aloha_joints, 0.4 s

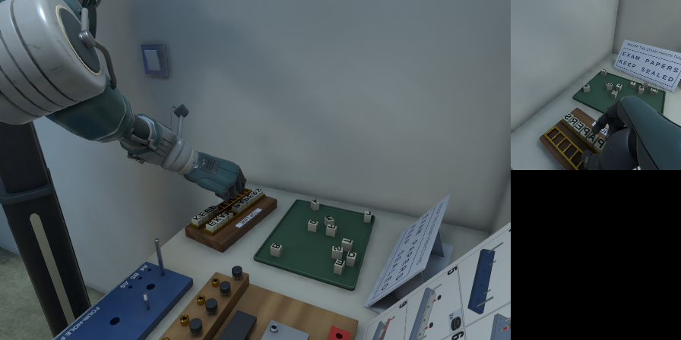R joints -44 66 -25 130 143 56 -32, 287 -255 84, 42 36 -84, 67 -74 2, 14, tips 15 26 124, 15 67 125, 7 43 70, -10 41 60, -22 39 55. Torso joints 831. Base. Camera -39 -849 439, 51 76 -41, 82 -57 -2
[-0.763, 1.147, -0.430, 2.274, 2.490, 0.970, -0.560, 0.15, 0.015, 0.026, 0.124, 0.015, 0.067, 0.125, 0.007, 0.043, 0.070, -0.010, 0.041, 0.060, -0.022, 0.039, 0.055, 0.831, 0.000, 0.000, 0.000]

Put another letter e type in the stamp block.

[-0.743, 1.409, -0.262, 2.020, 2.149, 0.278, -0.183, 0.15, 0.015, 0.026, 0.124, 0.015, 0.067, 0.125, 0.006, 0.044, 0.075, -0.009, 0.039, 0.063, -0.022, 0.040, 0.058, 0.830, 0.000, 0.000, 0.000]
